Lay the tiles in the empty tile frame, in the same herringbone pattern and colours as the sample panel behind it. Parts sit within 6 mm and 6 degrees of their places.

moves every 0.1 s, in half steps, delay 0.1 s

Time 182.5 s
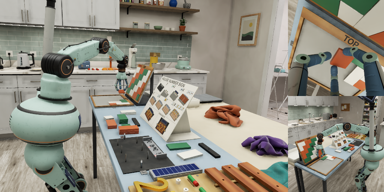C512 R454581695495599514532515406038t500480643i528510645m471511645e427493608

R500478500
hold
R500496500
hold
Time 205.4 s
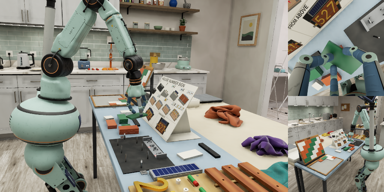C512 R494577517512599509426515435033t500486642i528509646m472509646e442441522

R438500616501474502500
R445500619501474502500
R450500625501474502500
R456500626501474502500
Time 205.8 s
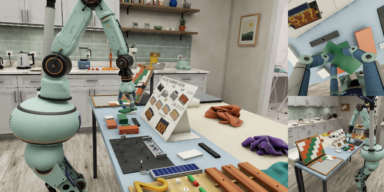C512 R479577547509599511442514420033t500486642i528509646m472509646e433437536

R461498626501474502500
R466498625501476502500
R468498629501476502500
R472498630501474502500
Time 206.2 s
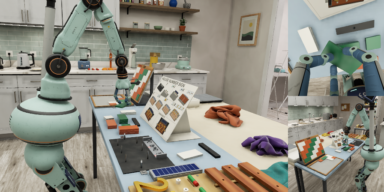C512 R471577574506599511459513410033t500486642i528509646m472509646e431437546

R472498633501474502500
R473498632501474502500
R475498634501474502500
R477498634501474502500
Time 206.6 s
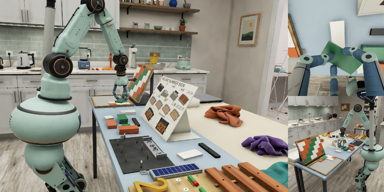C512 R465576603503599512477512403033t500486642i528509646m472509646e430441559

R479500633501474502500
R476500632501476502500
R475498631500476500500
R473500632500474500500
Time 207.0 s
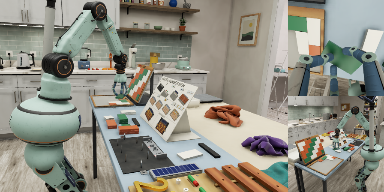C512 R460576631501599511496511401033t500486642i528509646m472509646e429449573

R471506632501474502500
R468514631503474500500
R467532627502474499500
R463552625502474499500
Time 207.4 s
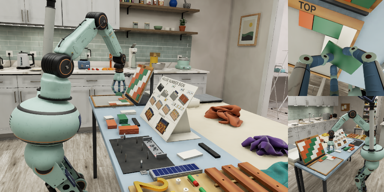C512 R453580660498599511516511402033t500486642i528509646m472509646e428462590

R460562615500478500500
R462560601500480500500
R474542568503486500500
R489522534503494500500
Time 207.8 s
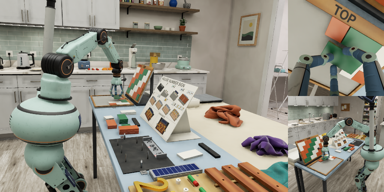C512 R445592681496599509531510405033t500486642i528509646m472509646e425482605

R497508512503498500500
hold
hold
hold
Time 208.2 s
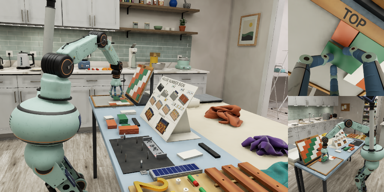C512 R444594682496599511531511406033t500486642i528509646m472509646e424483606

hold
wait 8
R500504500502498499500
R500508500503496500500
R500510500503496500500
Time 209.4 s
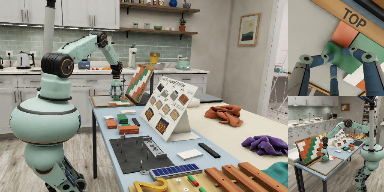C512 R444595682496599512533512406033t500486642i528509646m472509646e425483605

R502510499
R502510499
R502510499
R503508498
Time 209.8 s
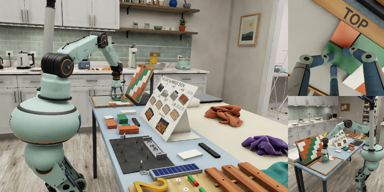C512 R445597682496599512534513407033t500486642i528509646m472509646e425485606

R506502498
R503500498
hold
hold
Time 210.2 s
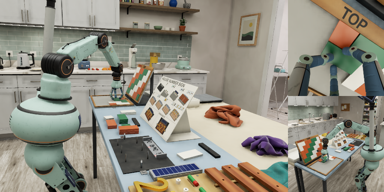C512 R445597682496599512534513407033t500486642i528508646m472509646e425485606

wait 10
R500498503t500499501i484495494m517494494
Rt500489504i493500498m507500498
R500494503t500472505i509510501m491509501
R502486499t500467504i519516501m481516501
R504470482500496500500t500472501i520518500m480518500
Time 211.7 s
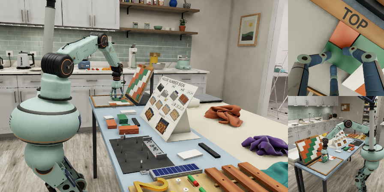C512 R445596682496599512534513407050t500467647i531513646m469513647e425484605

R507456459500490500500i513512500m487512500
R515448428500482500500i505506499m495506499
R521450397498474501500
R525464382498470501500
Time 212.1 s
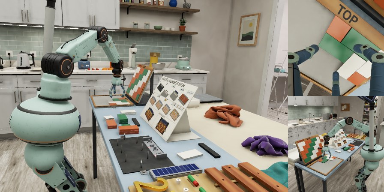C512 R447587671495599512543513411092t500446647i547527647m453527647e427469596

R526482376500468500500
R524494375498468501500
R526500374497468500500
R527502375497470500500
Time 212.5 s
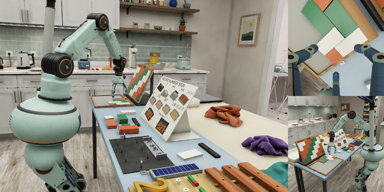C512 R453583643491599511563514423093t500446647i547527646m453527646e431456581

R527502375498470501500
R524500378498468501500
R524500378499468498500
R526502376497470500500
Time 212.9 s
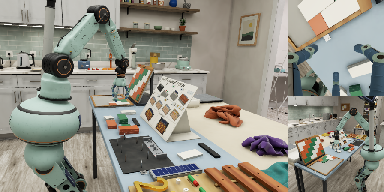C512 R458583616489599509579514441093t500446647i547527646m453527646e434448568

R527502378498470501500
R526502376498468501500
R526502376497468500500
R527500375497468500500
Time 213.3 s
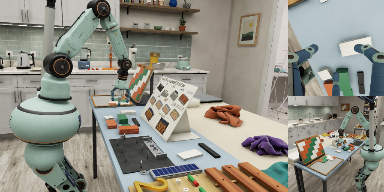C512 R463583588487599506591515461093t500446647i547527646m453527646e438444556

R527500378497468500500
R527502375497468500500
R527502372497468500500
R527504372497468500500
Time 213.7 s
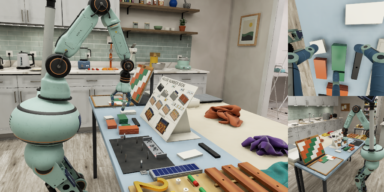C512 R469583561485599503598515484093t500446647i547527646m453527646e441443544

R526506376497470500500
R526512376497470500500
R527520378497470500500
R526522384496470501500
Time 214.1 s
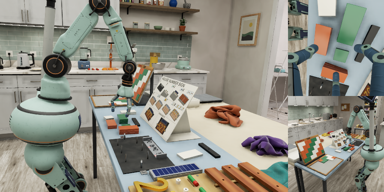C512 R474585534485599500599515507093t500446647i547527646m453527646e446444532

R523520399496474501500
R516516429497482500500
R510510464497492500500
R506504485497496500500
